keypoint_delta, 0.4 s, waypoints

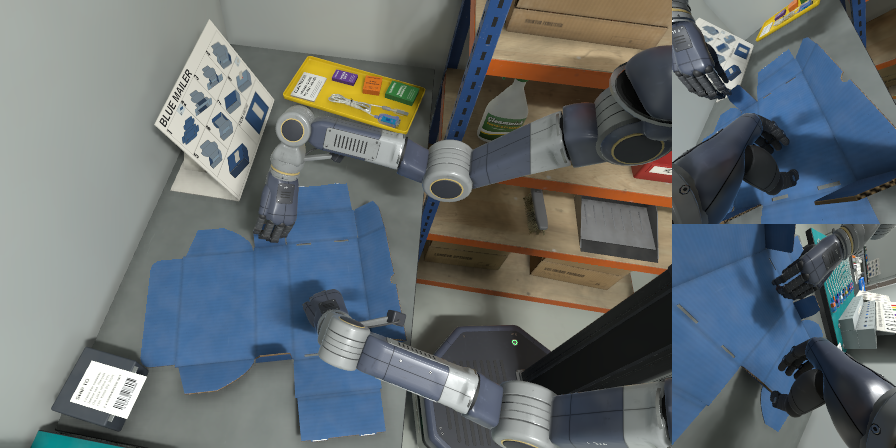R -128 854 527, -42 90 13, 11 19 -98, 32, tips 15 23 124, 21 71 125, 4 71 125, -13 71 122, -28 73 109. L 7 916 322, 2 100 -4, 28 -4 -96, 39, tips 15 -20 124, 21 -74 126, 3 -74 125, -13 -75 122, -27 -77 109. Base. Camera 1760, 1 85 52, 100 -1 0

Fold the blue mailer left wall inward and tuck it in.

R493532500500498504500500495t500500500i500500500m500500500r500500500l500500500 L502536542504498494501501492t500500500i500501500m500500500r501500500l500500500
